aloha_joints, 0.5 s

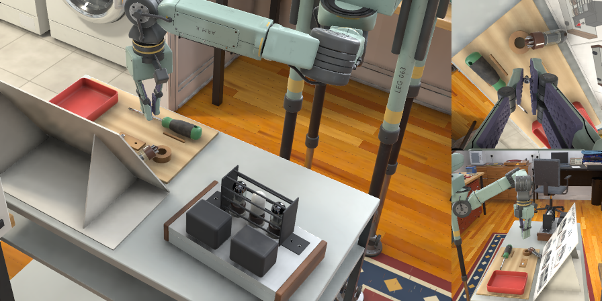R joints -17 115 81 97 64 95 -133, 625 -285 133, 0 1 -100, 77 -64 0, 8. Torso joints 608. Base. Camera 1631 356 1037, -69 -32 -65, -45 89 4
[-0.301, 2.007, 1.422, 1.685, 1.121, 1.664, -2.319, 0.07, 0.608, 0.000, 0.000, 0.000]

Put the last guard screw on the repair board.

[-0.194, 1.902, 1.542, 1.682, 1.243, 1.564, -2.334, 0.05, 0.608, 0.000, 0.000, 0.000]
